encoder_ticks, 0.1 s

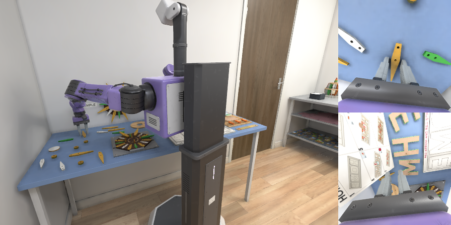R joints 124 61 69 125 -37 -108 20, 399 -210 197, 0 0 -100, -97 26 0, 21. L joints 99 35 48 54 -38 -79 28, 633 365 13, 0 0 -100, 7 100 0, 33. Torso joints 628. Base. Camera -526 516 455, 76 -58 -29, -62 -79 -2
3461,2746,2835,3470,1630,817,2277,21,3179,2444,2597,2660,1620,1150,2366,33,628,0,0,2048

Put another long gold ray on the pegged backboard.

3461,2746,2835,3470,1630,817,2277,21,3178,2444,2596,2658,1621,1150,2371,0,628,0,0,2048
